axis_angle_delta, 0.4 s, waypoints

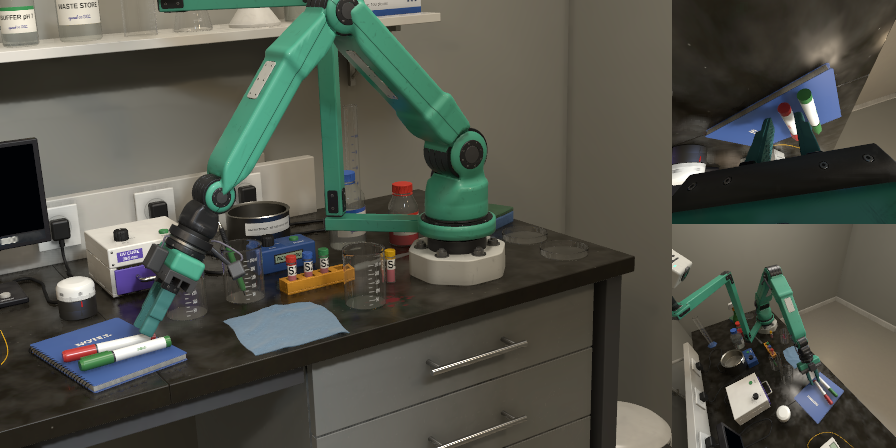R 416 -408 941, 41 -41 -82, 78 62 9, 29. Camera 1576 219 1445, -93 -26 -27, -26 97 -5

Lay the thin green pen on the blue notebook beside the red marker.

position: -1.9 0.1 12.9; rotation: -0.32 -0.37 -0.87 1.7
